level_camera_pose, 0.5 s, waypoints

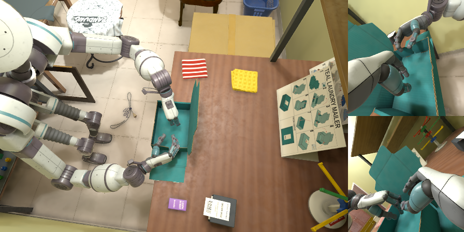R -63 1010 345, 26 9 96, 96 -14 -25, 29, tips 19 32 153, 30 81 155, 6 81 154. L -48 1054 472, 9 100 4, -38 0 92, 23, tips 21 -37 153, 30 -80 155, 6 -80 154. Base. Camera 1881, -3 91 42, 100 3 0
R484753336526509596596486475029t500500500i500500500m500500500 L488763368509600504462500592023t500500500i500500500m500500500 B500500500

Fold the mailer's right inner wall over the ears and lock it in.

R484749336526509596596486475027t501501500 L488769368509600504462500592024t500501500m500499500
